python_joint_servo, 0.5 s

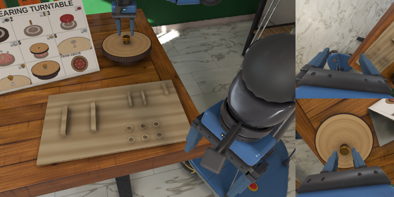R joints 48 9 93 0 -101 74, 359 -523 113, 1 -1 -100, 85 -52 2, 44. L joints -5 18 97 5 -109 -168, 554 158 211, 10 -9 -99, 9 -99 10, 94. Torso joints 757. Base. Camera 760 265 584, -38 -60 -70, -84 55 -1
right.servo_j([0.835, 0.154, 1.623, 0.001, -1.758, 1.289])
right.gripper.move(0.044)
left.servo_j([-0.083, 0.322, 1.696, 0.084, -1.907, -2.935])
left.gripper.move(0.094)
torso.move(0.757)
base.move(0.000, 0.000, 0.000)

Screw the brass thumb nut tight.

right.servo_j([0.832, -0.019, 2.041, -0.004, -1.732, 1.290])
left.servo_j([-0.084, 0.322, 1.694, 0.084, -1.906, -2.935])
